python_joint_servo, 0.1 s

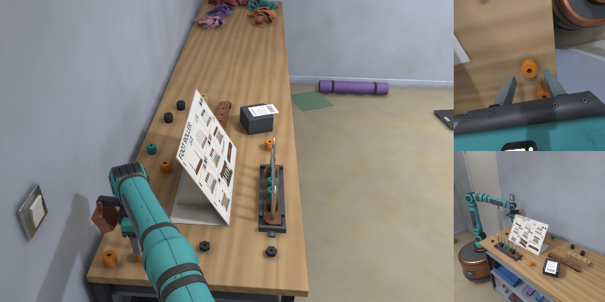R joints 44 -4 108 0 76 -62, 458 -379 925, 0 -1 -100, -31 95 0, 57. Base. Camera -80 284 1824, 31 -75 -58, -92 -38 0
arm.servo_j([0.760, -0.071, 1.881, -0.006, 1.328, -1.074])
arm.gripper.move(0.057)
base.move(0.000, 0.000, 0.000)

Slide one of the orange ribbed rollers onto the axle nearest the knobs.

arm.servo_j([0.759, -0.067, 1.900, -0.005, 1.305, -1.074])
